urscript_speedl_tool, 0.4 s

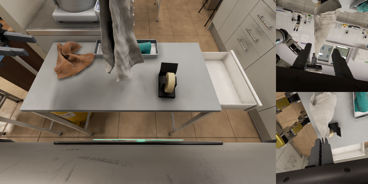R -41 89 273, 17 98 -7, 9 6 99, 2. L -326 232 277, 99 14 0, 0 0 100, 45. Base. Head 0 62. Camera 1253, 0 88 47, 100 0 0

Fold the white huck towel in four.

speedl(in_tool([0.000, 0.000, 0.000, 0.00, 0.00, 0.00]), a=5) # right
rq_move(242) # right
speedl(in_tool([0.000, 0.000, 0.000, 0.00, 0.00, 0.00]), a=5) # left
rq_move(151) # left
set_base([0.000, 0.000, 0.000])
set_head([0.00, 0.00])
